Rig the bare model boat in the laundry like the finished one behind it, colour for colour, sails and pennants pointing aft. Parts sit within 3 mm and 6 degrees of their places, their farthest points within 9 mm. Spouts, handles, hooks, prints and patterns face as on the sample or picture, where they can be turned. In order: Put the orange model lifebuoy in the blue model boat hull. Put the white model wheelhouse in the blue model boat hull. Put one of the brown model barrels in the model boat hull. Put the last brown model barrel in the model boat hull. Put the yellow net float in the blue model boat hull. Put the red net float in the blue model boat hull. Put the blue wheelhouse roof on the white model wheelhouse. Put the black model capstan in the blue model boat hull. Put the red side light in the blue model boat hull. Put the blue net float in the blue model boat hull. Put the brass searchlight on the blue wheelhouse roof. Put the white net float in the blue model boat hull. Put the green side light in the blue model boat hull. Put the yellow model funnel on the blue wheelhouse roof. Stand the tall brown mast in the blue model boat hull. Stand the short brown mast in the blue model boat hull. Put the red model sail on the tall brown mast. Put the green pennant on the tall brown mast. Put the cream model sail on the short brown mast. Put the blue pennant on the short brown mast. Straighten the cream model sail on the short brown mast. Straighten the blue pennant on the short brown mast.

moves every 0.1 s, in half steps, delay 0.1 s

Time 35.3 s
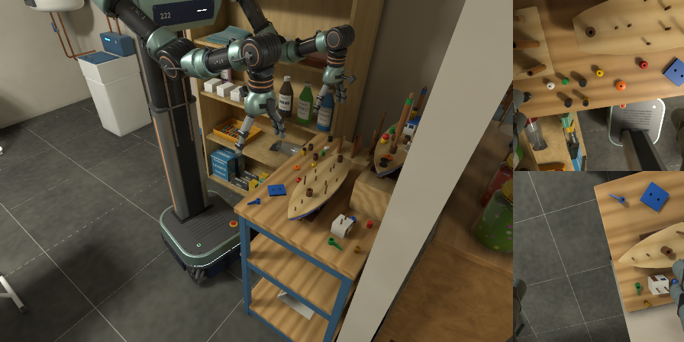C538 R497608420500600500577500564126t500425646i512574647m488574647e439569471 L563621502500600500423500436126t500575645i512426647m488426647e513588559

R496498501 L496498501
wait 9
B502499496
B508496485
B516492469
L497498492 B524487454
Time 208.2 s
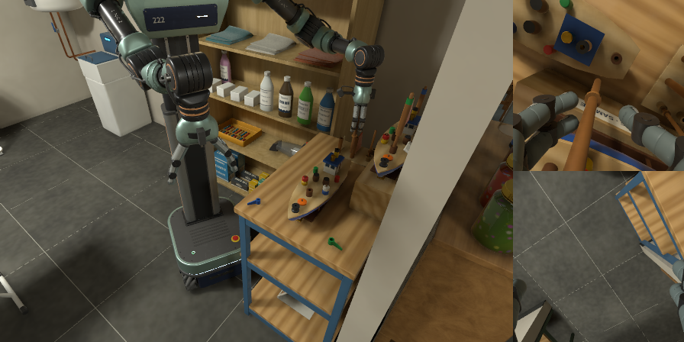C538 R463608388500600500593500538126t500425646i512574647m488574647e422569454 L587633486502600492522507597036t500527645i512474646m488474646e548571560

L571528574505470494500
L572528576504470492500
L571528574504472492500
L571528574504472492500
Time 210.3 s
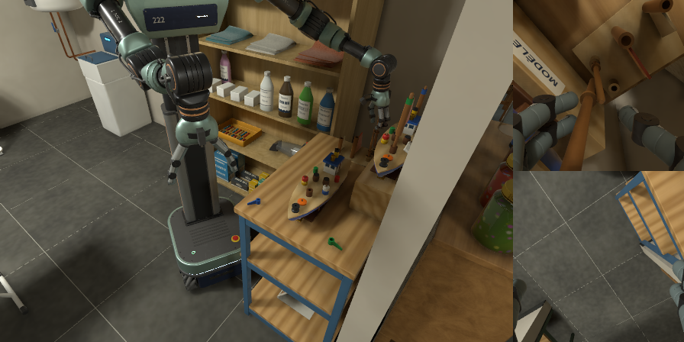C538 R463609388500600500593500538126t500425646i512574647m488574647e422569454 L619649517514599502479501598036t500527645i512474646m488474646e551565564

L499464496t500495500
L500454493i500504500m500504500
L496454491500502500500t500495500i500504500m500504500
L486454481501506502500t500495500i500504500m500504500
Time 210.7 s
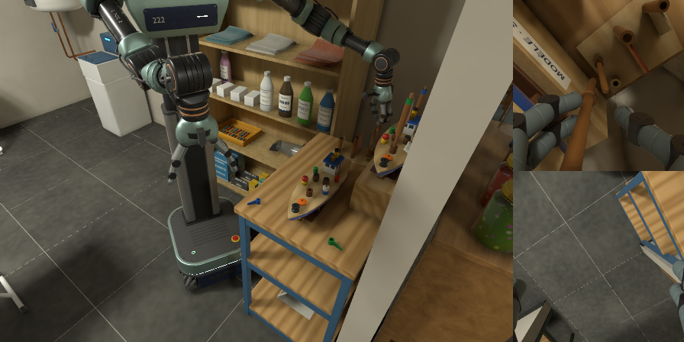C538 R463609388500600500593500538126t500425646i512574647m488574647e422569454 L619642516514599502480501598027t500523645i512478646m488478646e553562566

L470456467501512502500t500495500i500504500m500504500
L450460450500520503500t500495500i500504500m500504500
L434464435501526504500t500495500i500504500m500504500
L425466426502530506500t500495500i500504500m500504500
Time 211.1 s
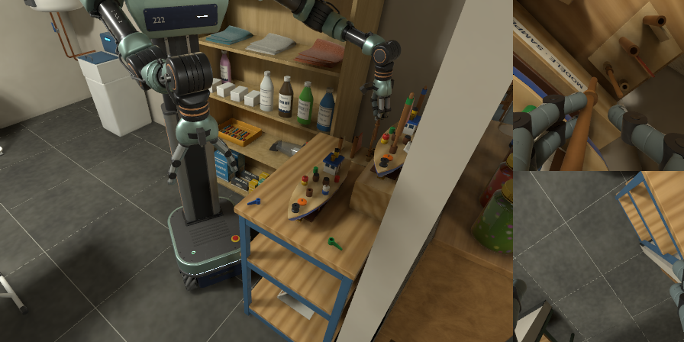C538 R463609388500600500593500538126t500425646i512574647m488574647e422569454 L612634507512599501490500600017t500517645i512482646m488483646e555559567

L421466422499530506500t500495500i500504500m500505500
L420470423499532506500t500495500i500504500m500505500
L418476424499532506500t500495500i500504500m500505500
L415480424499532506500t500495500i500505500m500505500
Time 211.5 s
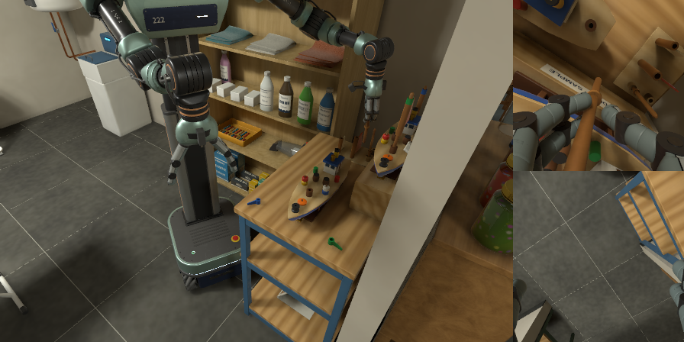C538 R463609388500600500593500538126t500425646i512574647m488574647e422569454 L598629493509600499510500599008t500511645i512486646m488486647e552565562

L416486425499530506500t500495500i500505500m500505500
L415490424499530506500i500505500m500505500
L415492424498532504500t500501500i500505500m500506500
L414496425498532504500t500501500i500506500
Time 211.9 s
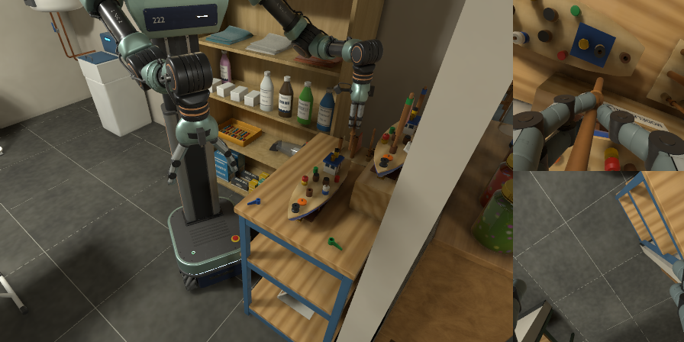C538 R463609388500600500593500538126t500425646i512574647m488574647e422569454 L581626476505600497533501595000t500507646i512490647m488490647e545577550

L415498426498532504500t500497499i500502499m500503499
L413500428498530504500t500492497i500504497m500504497
L413504428498530504500t500490496i500505497m500506497
L413514428498532504500m500506497
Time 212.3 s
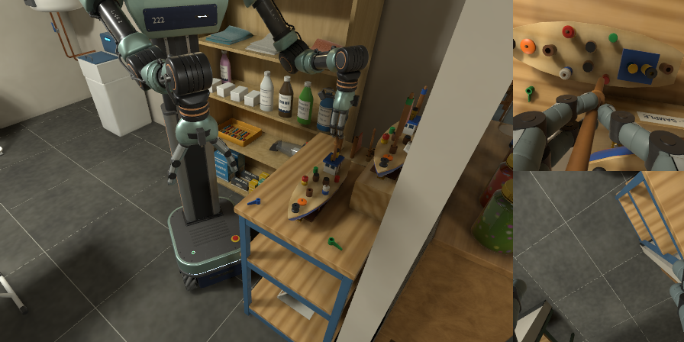C538 R463609388500600500593500538126t500425646i512574647m488574647e422570454 L561626458500600495556504583000t500506646i512491647m488493647e532587534

L417524432497530502500
L427540442497526502500t500493497i500505498
L444548459497518502500
L467548480498510501500
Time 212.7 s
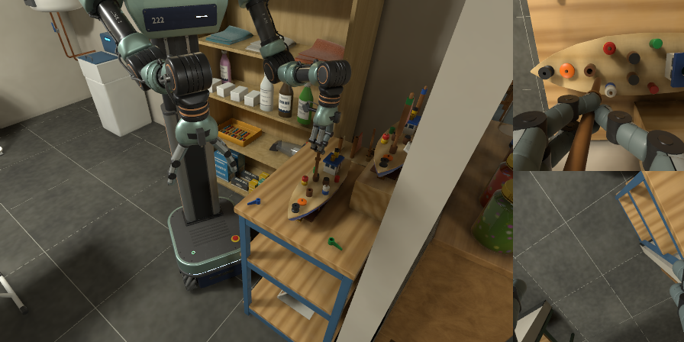C538 R463609388500600500593500538126t500425646i512574647m488574647e422570454 L546631446497600494570506571000t500504645i512493646m488494646e517592520

L488538494
L498522501
hold
hold
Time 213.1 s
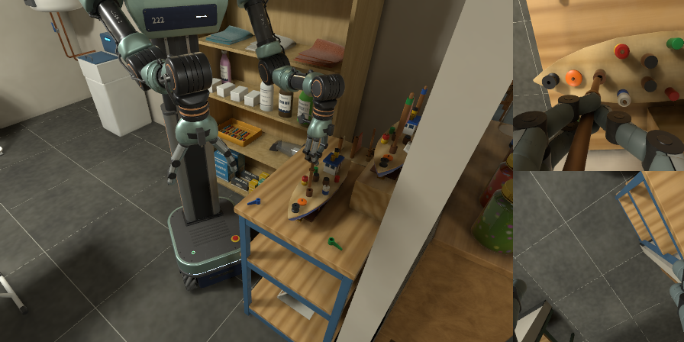C538 R463609388500600500593500538126t500425646i512574647m488574647e422570454 L542640443496600493573507568000t500504645i512494646m488495646e512593519

hold
L498504501
L501512502
L502514503
L501512502
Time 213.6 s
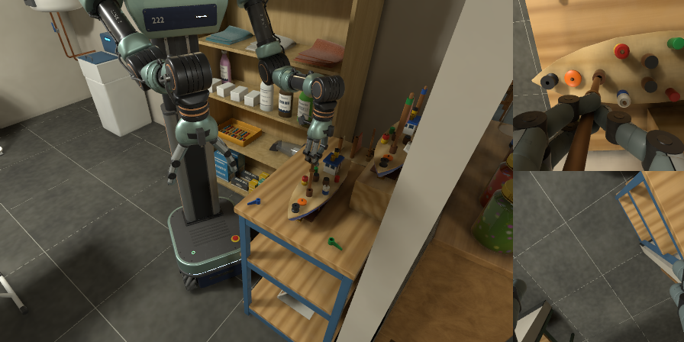C538 R462609388500600500593500538126t500425646i512574647m488574647e422570454 L543641443496600493573507568000t500504645i512494646m488495646e512593519

hold
hold
hold
L497504502
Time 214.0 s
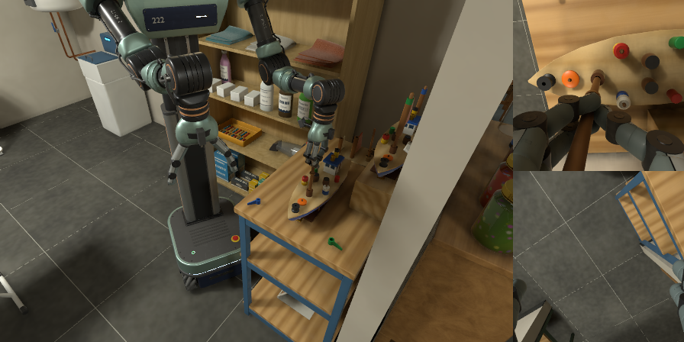C538 R463609388500600500593500538126t500425646i512574647m488574647e422570454 L543643443496600493573507568000t500504645i512494646m488495646e512593519

L498512501
L498516501
L498514501
hold
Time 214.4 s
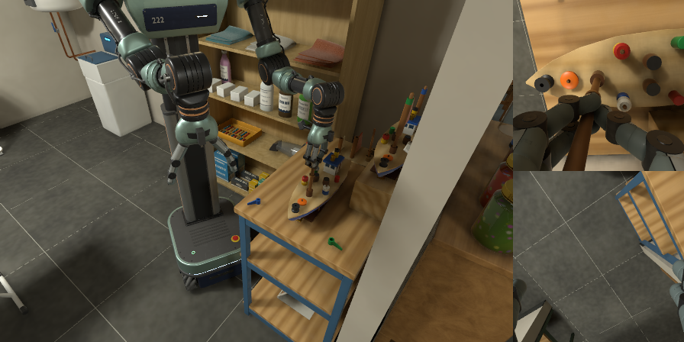C538 R462608388500600500593500538126t500425646i512574647m488574647e422570454 L543645443496600493573507568000t500504645i512494646m488495646e512593519

hold
hold
L498512501
L498520501
L497526502
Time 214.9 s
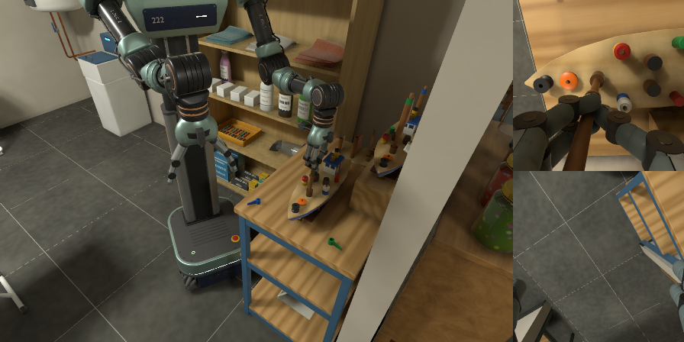C538 R462609388500600500593500538126t500425646i512574647m488574647e422569454 L543646443496600493573507568000t500504645i512494646m488495646e512593519

L497524502
L497518502
hold
hold
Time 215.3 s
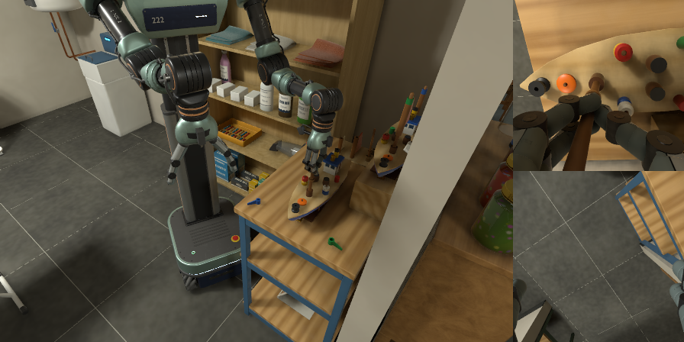C538 R462608388500600500593500538126t500425646i512574647m488574647e422569454 L543650443496600493573507568000t500504645i512494646m488495646e511593519

L498502501t500499500i500498501m500499501
L498496501t500526506i500474505m500474505
Lt500549504i500451504m500450504
Lt500555501i500445500m500444500
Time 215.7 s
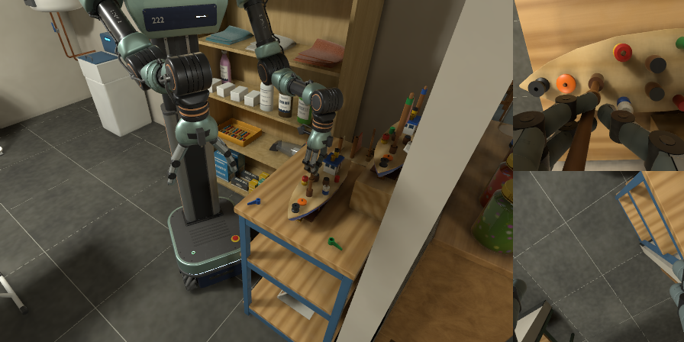C538 R463609388500600500593500538126t500425646i512574647m488574647e422569454 L543650443496600494573507568014t500515649i512484649m488485649e511593519

L497494502t500545495i500457495m500457495
Lt500526495i500477495m500477495
hold
hold
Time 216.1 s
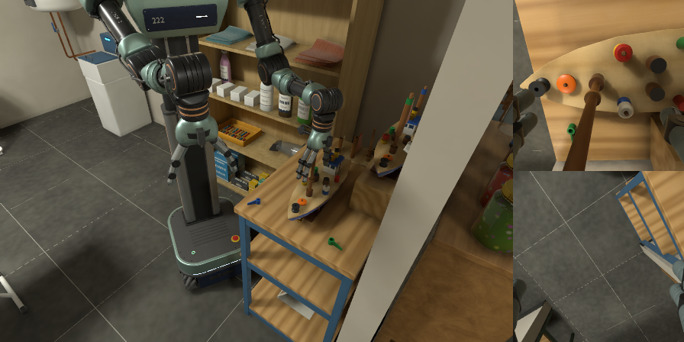C538 R463608388500600500593500538126t500425646i512574647m488574647e422570454 L543650443496600494573507568116t500568646i512434647m488434647e511593519

Li500499500
L498492501t500500499
Lt500499500
L497490502
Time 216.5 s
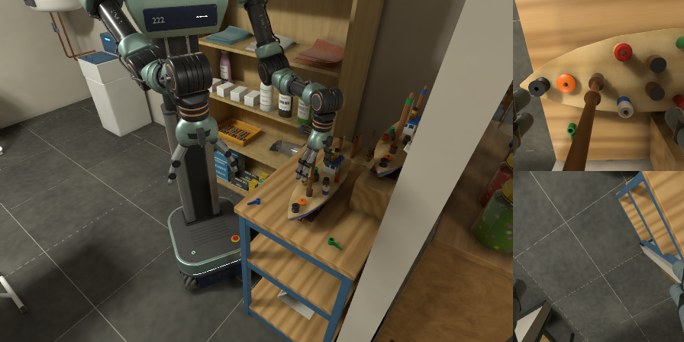C538 R463609388500600500593500538126t500425646i512574647m488574647e422570454 L543649443496600494573507568120t500570645i512432646m488432647e511593519

hold
hold
hold
L505492506507500490500
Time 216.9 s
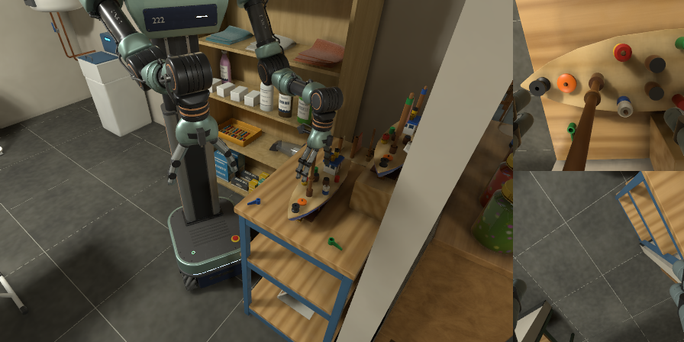C538 R463609388500600500593500538126t500425646i512574647m488574647e422570454 L543649443496600493573507568120t500569646i512432646m488432647e511594519

L512490513516500481500
L513488518519500478500
L510488517518500481500
L499492506505500496500
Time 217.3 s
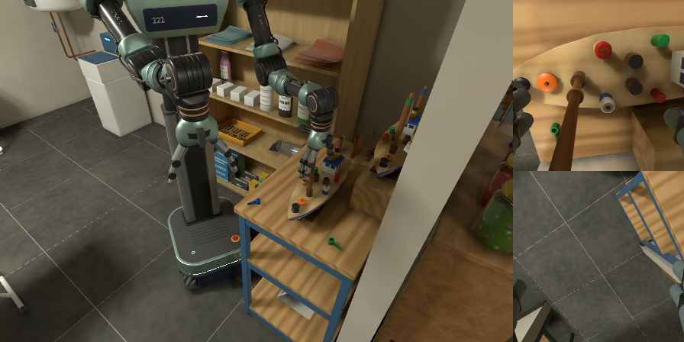C538 R463609388500600500593500538126t500425646i512574647m488574647e422570454 L546648445508600504573491568120t500569646i512432646m488432647e509593517

L490496493488500511500
L483498488480500520500
L480498487478502524500
L479496486478502524500
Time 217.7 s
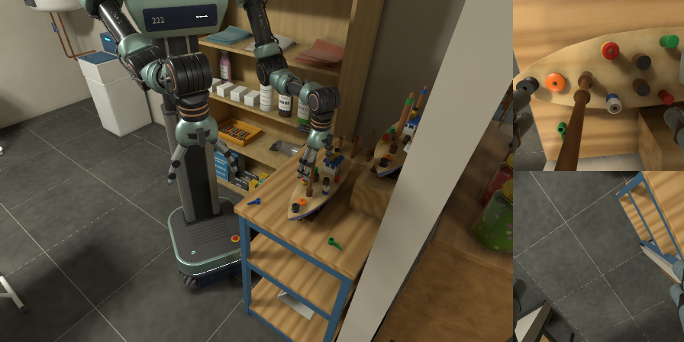C538 R463609388500600500593500538126t500425646i512574647m488574647e422570454 L544648443501600497573501568120t500569646i512432646m488432647e510593517

L480496487480500523500
L480502487481500522500
L486500491485500516500
L497500500497500502500
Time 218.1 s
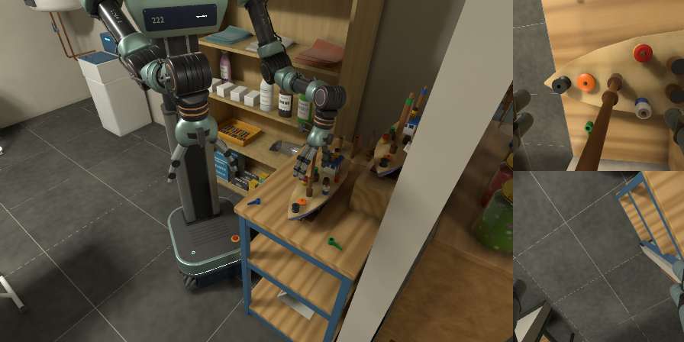C538 R462609389500600500593500538126t500425646i512574647m488574647e422570454 L540647440487598484572521566120t500569646i512432646m488432647e514593522

L508500511510500487500
L511498514518500481500
L511498514518500481500
L506498511510500487500
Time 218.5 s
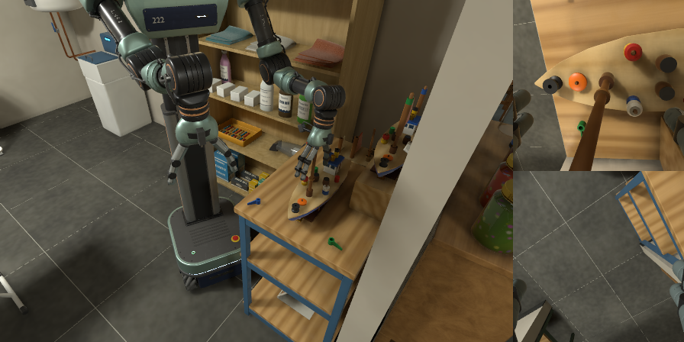C538 R463609388500600500593500538126t500425646i512574647m488574647e422569454 L542647442493599490573512567120t500569646i512432646m488432647e513593521

L502498506
L500498503502498499500
hold
L498500501500500500500
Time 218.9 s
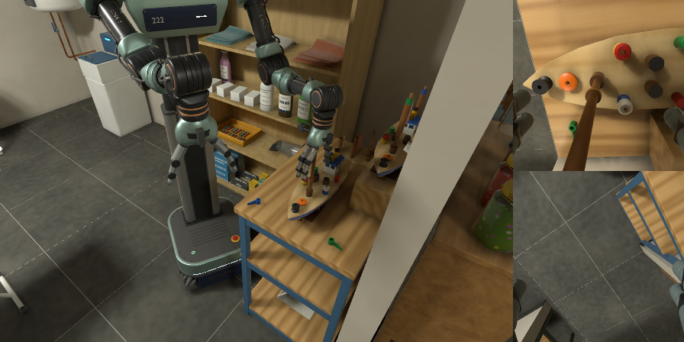C538 R462608388500600500593500538126t500425646i512574647m488574647e422570454 L543647443497600493573507568120t500569646i512432646m488432647e511593519

L498498501
L497494502
L497490502
L498484501
L498482501
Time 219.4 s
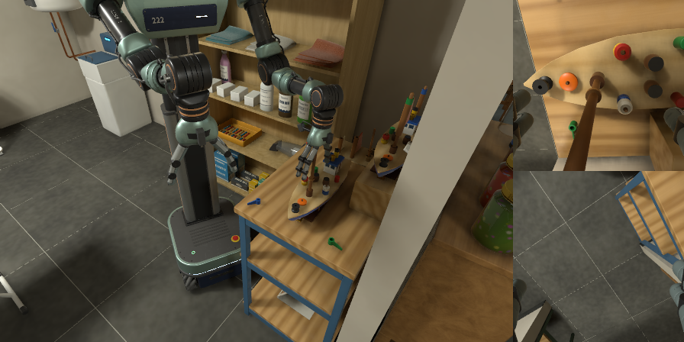C538 R463609388500600500593500538126t500425646i512574647m488574647e422570454 L543647443496600493573507568120t500569646i512432646m488432647e511593519

L498486501
hold
hold
hold
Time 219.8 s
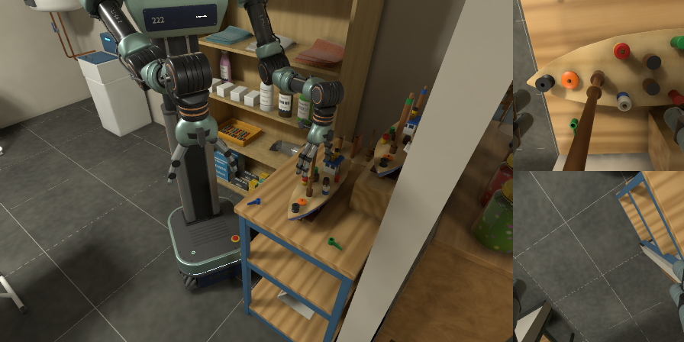C538 R463609388500600500593500538126t500425646i512574647m488574647e422570454 L543644443496600493573507568120t500569646i512432646m488432647e512593519

hold
hold
L498498501
L498500501
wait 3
L494496499503500498500
L492496499506500498500
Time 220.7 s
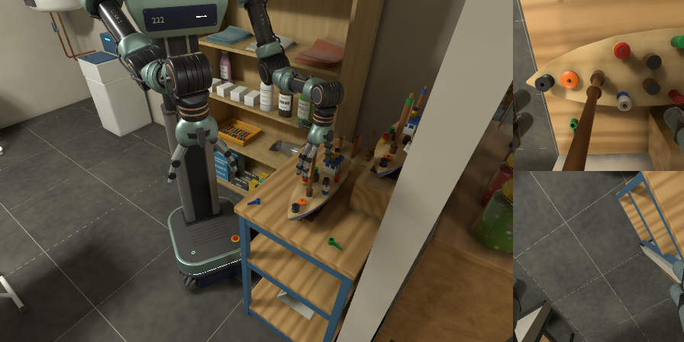C538 R463609388500600500593500538126t500425646i512574647m488574647e422570454 L543645443496600493573507568120t500569646i512432646m488432647e512593519

L489498496506500498500
L490500497506500498500
L492500499506500495500
L492502499505500496500
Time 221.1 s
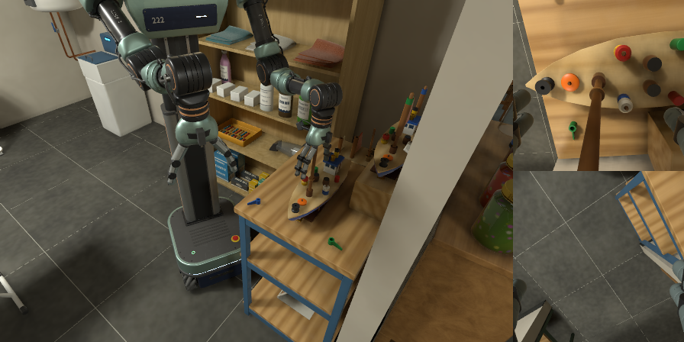C538 R463609388500600500593500538126t500425646i512574647m488574647e422570454 L542645442498600497573503568120t500569646i512432646m488432647e510593516

L494510499
L500516503
hold
L499510506
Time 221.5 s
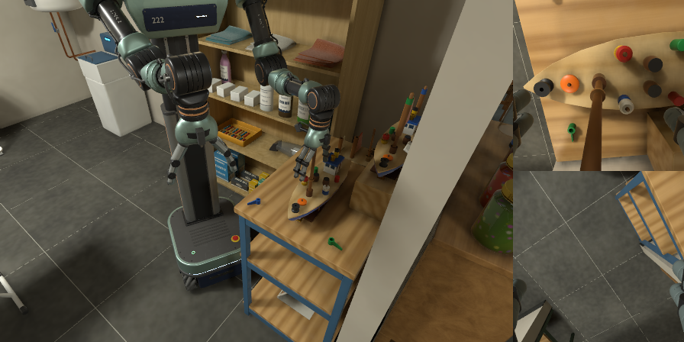C538 R462608388500600500593500538126t500425646i512574647m488574647e422569454 L541646441499600499573501568120t500569646i512432646m488432647e509592514

L498510504
L498510504503500500500
hold
hold
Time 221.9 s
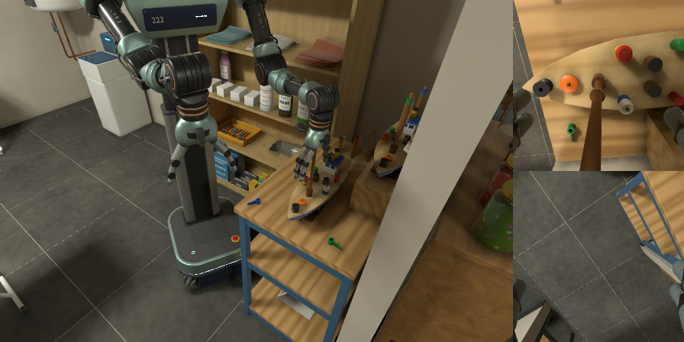C538 R462609389500600500593500538126t500425646i512574647m488574647e422569454 L541646441500600500573501568120t500569646i512432646m488432647e509592514

L499490506498500504500t500496500i500505500m500504500
L499470506493500508500t500488500i500513500m500512500
L501440504489500508500m500512500
L499414506486500511500t500491500i500512500m500512500
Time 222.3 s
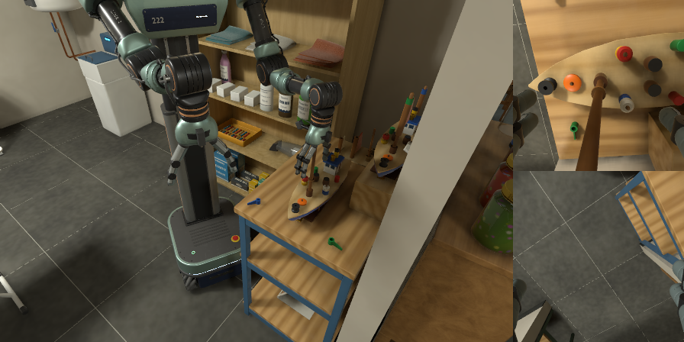C538 R463609388500600500593500538126t500425646i512574647m488574647e422569454 L541642441496600497573505568104t500562646i512440647m488440647e510593515

L499396506482500513500t500495500i500512500m500512500
L502398509484498515500t500496500i500513500m500512500
L522422526488492511500t500495499i500512500m500512500
L546454545495484506500t500493499i500512500m500512500
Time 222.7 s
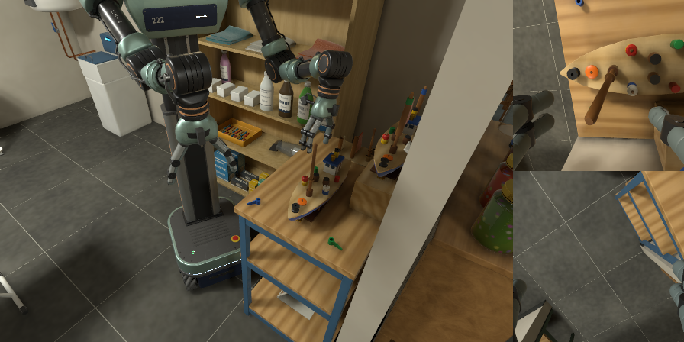C538 R462608388500600500593500538126t500425646i512574647m488574647e422570454 L542622443488598485571520567083t500554646i512454646m488454647e518591520

L563490560501476502500t500491500i500512500m500512500
L570514570506472501500t500491500i500512500m500512500
L575526576509470498500t500490500i500511500m500512500
L575526576509472496500t500491500i500505500m500505500
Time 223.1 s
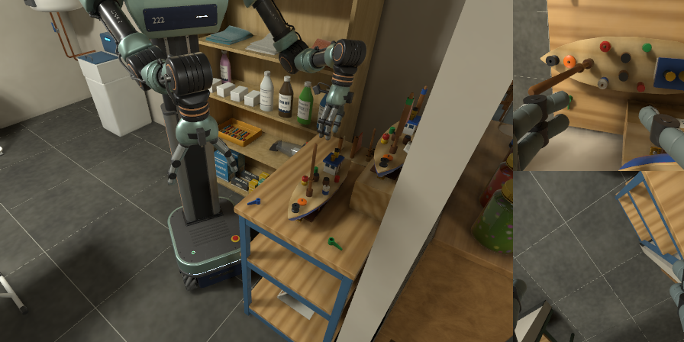C538 R463609388500600500593500538126t500425646i512574647m488574647e422570454 L556621455489598484558519579059t500544646i512468647m488467647e532587534

L574528575508472494500t500488500i500504500m500505500
L568526571508472494500t500488500
L572528573508470494500t500499500i500502500
L571528572506470495500t500495499i500507499m500507499
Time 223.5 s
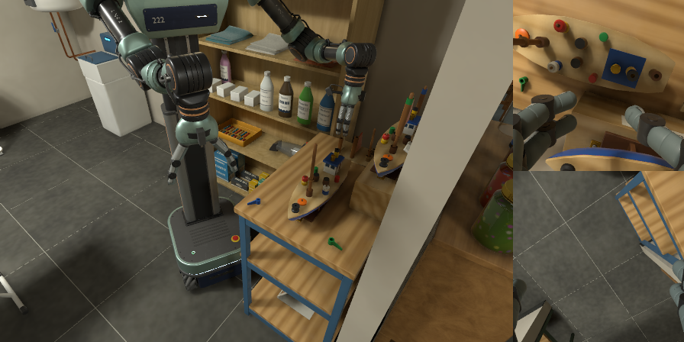C538 R463609388500600500593500538126t500425646i512574647m488574647e422570454 L572627471495599489541512590041t500531646i512473647m488473647e542580549

L572528573505472494500t500498500i500501500m500501500
L571526574505472494500t500491498i500504499m500505499
L572526573507472492500t500498500i500498500m500497500
L572526573507470492500t500499500
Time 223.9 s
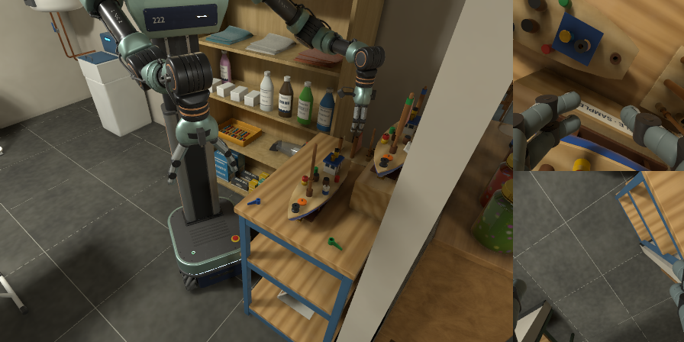C538 R463609388500600500593500538126t500425646i512574647m488574647e422569454 L588634486501600493521507598033t500527645i512477646m488477646e548572560

L570526573504470492500t500501501
L571526574504470492500
L572528573503472490500
L570528570503472490500
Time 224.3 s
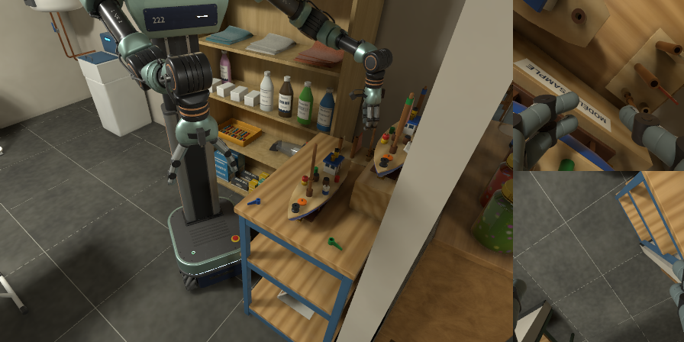C538 R463609388500600500593500538126t500425646i512574647m488574647e422569454 L604640501507600497500503600036t500527645i512475646m488474646e551566565

L562528566504476492500
L552528556502478493500
L536526538501484494500
L521520524501490494500
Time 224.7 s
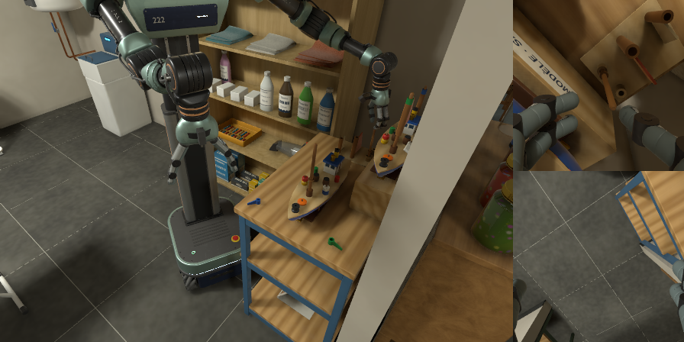C538 R463609388500600500593500538126t500425646i512574647m488574647e422569454 L617647514512599501482502598036t500527645i512475646m488474646e552565564

L507510512
hold
L496498501500500500500
hold
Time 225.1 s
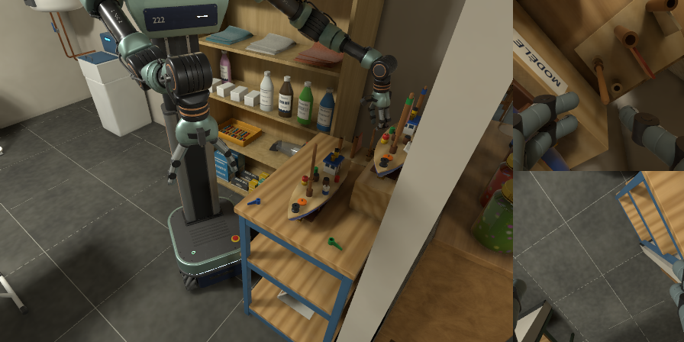C538 R463609388500600500593500538126t500425646i512574647m488574647e422569454 L619649516514599501480502598036t500527645i512475646m488474646e551566563

hold
L497510512
L494524519
L495540516
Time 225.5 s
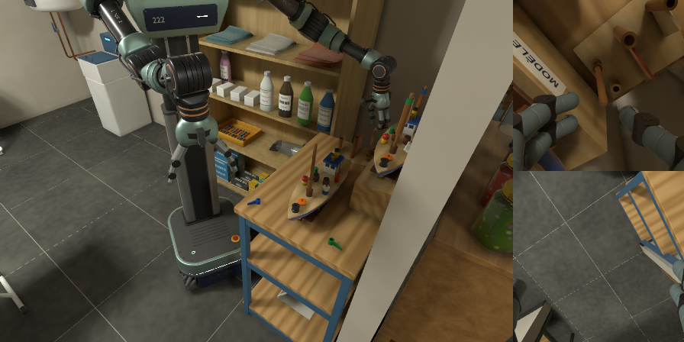C538 R463609388500600500593500538126t500425646i512574647m488574647e422569454 L619651517514599501480501598036t500527645i512475646m488474646e551567563

L498546504
L498550494
L496550491
L494544492
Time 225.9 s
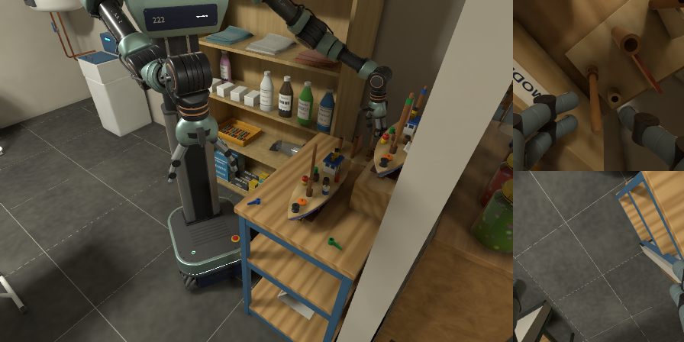C538 R463609389500600500593500538126t500425646i512574647m488574647e422569454 L619662518513599501480502598036t500527645i512475646m488474646e548572557

L495530494
L498514497
hold
hold
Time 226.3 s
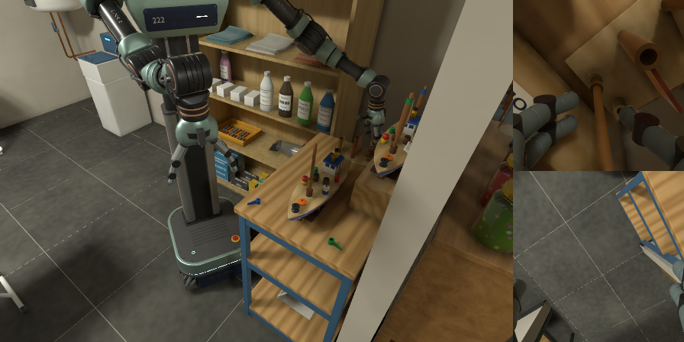C538 R463609388500600500593500538126t500425646i512574647m488574647e422570454 L619668516514599501480501598036t500527645i512475646m488474646e547575550

L497496502
hold
hold
L496496501
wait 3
Lt500495500i500504500m500504500
hold
Lt500495500m500504500
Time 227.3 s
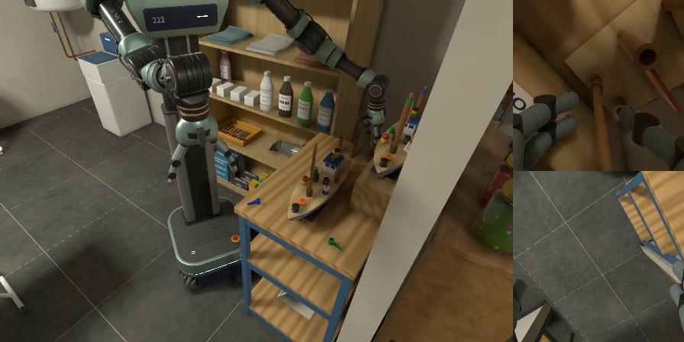C538 R463609388500600500593500538126t500425646i512574647m488574647e422569454 L619668517514599501480502598035t500526645i512475646m488474646e547575550

Lt500495500i500504500m500504500
Lt500495500i500504500m500504500
Lt500495500m500504500
Lt500495500i500504500m500504500
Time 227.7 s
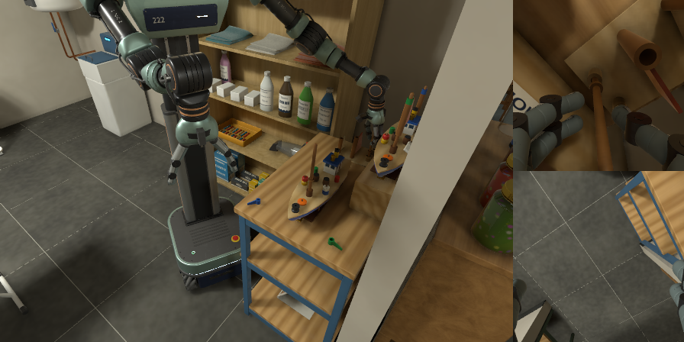C538 R463609388500600500593500538126t500425646i512574647m488574647e422569454 L619668517514599501480502598024t500521645i512479646m488479646e547575550

Lt500495500i500504500m500504500
Lt500495500m500504500
Lt500495500i500504500m500504500
Lt500495500i500504500m500504500
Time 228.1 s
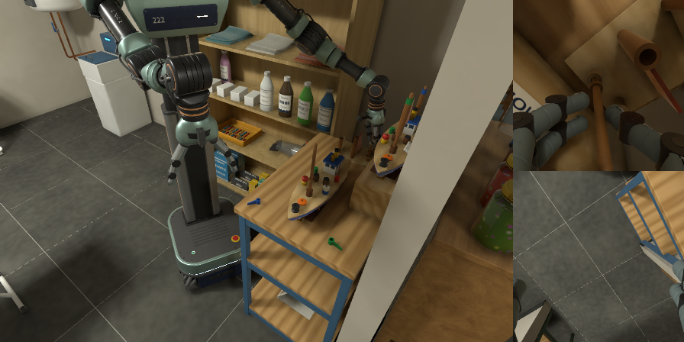C538 R463609388500600500593500538126t500425646i512574647m488574647e422569454 L619668517514599501480502598014t500515645i512484646m488483646e547575550

Lt500495500m500504500
Lt500495500i500504500m500504500
Lt500496500i500504500m500504500
Lm500504500
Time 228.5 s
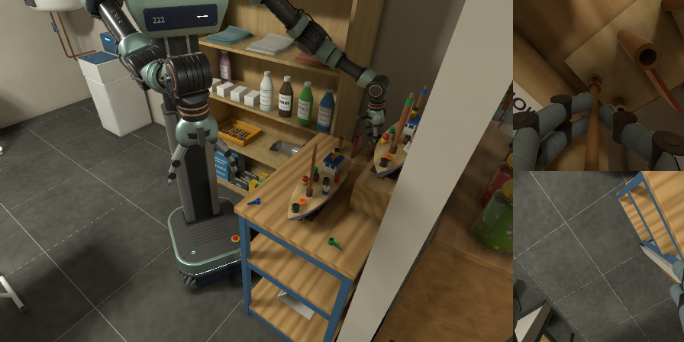C538 R463609388500600500593500538126t500425646i512574647m488574647e422569454 L619668517514599501480502598004t500509645i512488646m488488646e547575550

Lt500498500i500504500m500505500
L497486502t500499500i500504500m500505500
L497468502t500500499i500504500m500505500
L490450497501496502500t500498499i500501500m500501499
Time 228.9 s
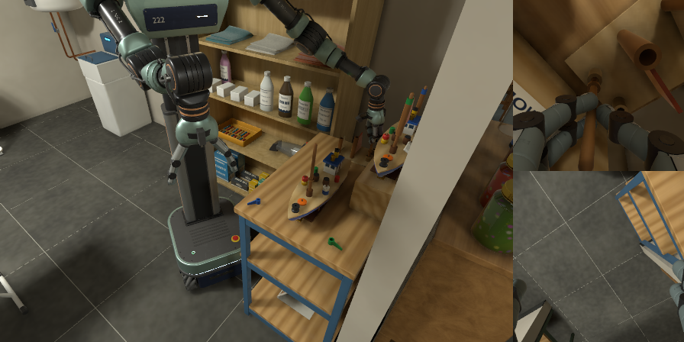C538 R463609388500600500593500538126t500425646i512574647m488574647e422569454 L619667516514599501480502598000t500506646i512492646m488492647e547575551

L477440490501492502500t500495498i500502499m500502499
L456438478501484502500t500491496i500504497m500504497
L432442463504476502500i500504498
L417446452505470504500i500504498m500504498
